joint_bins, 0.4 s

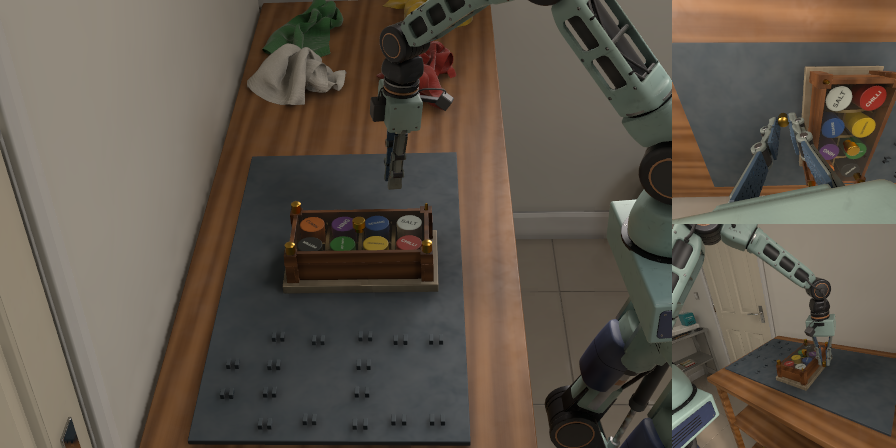R joints 28 32 -13 100 16 45 -60, 453 -308 124, 11 1 -99, -16 99 -1, 17. Torso joints 388. Base. Camera 548 1333 1261, 1 -80 -60, -100 4 -7

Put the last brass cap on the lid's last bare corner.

113 91 126 178 120 113 140 17 128 128 128 128
